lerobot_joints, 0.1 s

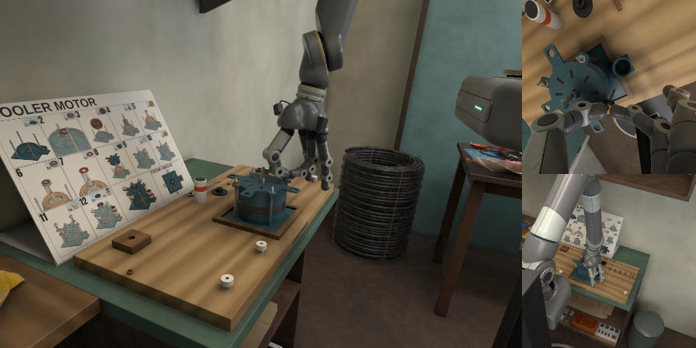R joints 17 35 0 132 52 13 55, 461 -76 117, 14 12 -98, -61 -77 -18, 2, tips 0 -15 159, 30 95 176, 0 11 160, -30 95 176. Torso joints 884. Camera 305 635 379, 28 -90 -34, -95 -32 6
{"j1.pos": 16.6, "j2.pos": 35.1, "j3.pos": -0.1, "j4.pos": 132.5, "j5.pos": 51.6, "j6.pos": 12.8, "j7.pos": 54.6, "grip.pos": 2, "thumb_x.pos": 0.0, "thumb_y.pos": -15.0, "thumb_z.pos": 158.8, "index_x.pos": 30.3, "index_y.pos": 95.3, "index_z.pos": 176.0, "middle_x.pos": 0.0, "middle_y.pos": 10.7, "middle_z.pos": 159.6, "ring_x.pos": -30.3, "ring_y.pos": 95.4, "ring_z.pos": 176.2, "t1.pos": 884.2}

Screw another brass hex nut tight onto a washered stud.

{"j1.pos": 10.0, "j2.pos": 35.5, "j3.pos": -7.3, "j4.pos": 132.4, "j5.pos": 60.9, "j6.pos": 16.8, "j7.pos": 73.2, "grip.pos": 0, "thumb_x.pos": 0.0, "thumb_y.pos": -6.5, "thumb_z.pos": 153.1, "index_x.pos": 30.3, "index_y.pos": 95.2, "index_z.pos": 176.1, "middle_x.pos": 0.0, "middle_y.pos": -2.6, "middle_z.pos": 151.6, "ring_x.pos": -30.3, "ring_y.pos": 95.3, "ring_z.pos": 176.3, "t1.pos": 884.1}
